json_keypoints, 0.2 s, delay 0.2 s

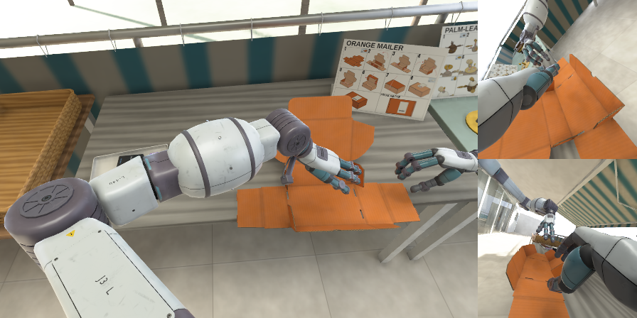R 587 -237 899, -6 71 -70, 29 68 67, 56, tips 21 19 153, 30 95 155, 6 96 155. L 599 63 933, 22 6 -97, 6 100 7, 35, tips 72 -128 92, 38 -177 119, 6 -189 126. Base. Camera 167 278 1590, 63 -1 -78, -7 -100 -4
{"right": {"points": [594.3, -322.4, 982.4, 576.2, -262.9, 873.0, 598.5, -211.0, 924.0], "thumb": [21.4, 19.0, 153.4], "index": [29.9, 95.2, 154.7], "middle": [6.0, 95.8, 154.6]}, "left": {"points": [572.6, 56.0, 1049.4, 600.6, 89.8, 934.4, 597.5, 35.5, 930.6], "thumb": [72.4, -128.1, 91.7], "index": [37.6, -176.8, 119.5], "middle": [6.3, -189.4, 125.9]}, "base": [0.0, 0.0, 0.000]}

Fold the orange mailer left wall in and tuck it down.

{"right": {"points": [600.0, -339.3, 954.0, 574.2, -259.9, 859.9, 614.4, -221.8, 911.3], "thumb": [21.3, 19.6, 153.1], "index": [29.9, 95.9, 154.5], "middle": [5.9, 95.9, 154.2]}, "left": {"points": [573.0, 55.5, 1048.6, 600.8, 89.2, 933.6, 597.7, 35.0, 929.9], "thumb": [72.0, -127.9, 91.8], "index": [37.7, -177.3, 118.9], "middle": [5.6, -190.1, 125.2]}, "base": [0.1, -0.2, 0.000]}
